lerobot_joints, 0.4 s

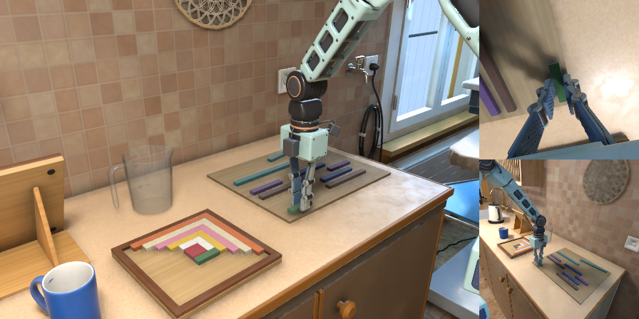R joints -28 35 -31 112 27 40 82, 483 22 39, 0 0 -100, -98 20 -1, 17. Torso joints 437. Base. Camera 38 783 513, 59 -71 -39, -77 -64 -1
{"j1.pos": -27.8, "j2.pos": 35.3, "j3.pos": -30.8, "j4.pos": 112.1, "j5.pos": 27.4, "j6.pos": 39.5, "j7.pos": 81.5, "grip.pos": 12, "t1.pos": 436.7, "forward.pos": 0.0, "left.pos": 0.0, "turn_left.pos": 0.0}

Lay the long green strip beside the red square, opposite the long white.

{"j1.pos": -31.4, "j2.pos": 32.1, "j3.pos": -30.8, "j4.pos": 108.7, "j5.pos": 22.5, "j6.pos": 45.2, "j7.pos": 80.0, "grip.pos": 9, "t1.pos": 436.7, "forward.pos": 0.0, "left.pos": 0.0, "turn_left.pos": 0.0}
